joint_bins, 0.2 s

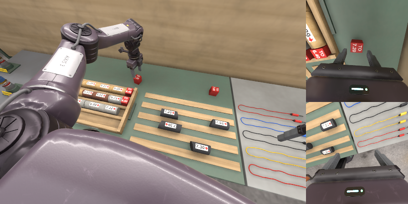R joints -15 127 11 117 -66 27 132, 408 -368 257, 0 0 -100, -1 -100 0, 110. L joints 90 34 -115 43 -72 18 8, 614 393 89, 0 0 -100, 100 -7 0, 63. Torso joints 780. Base. Head 26 57. Camera 119 30 654, 49 24 -84, 43 -90 0

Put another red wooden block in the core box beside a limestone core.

128 128 128 128 128 128 128 255 125 127 128 125 131 128 128 146 128 128 128 128 128 128
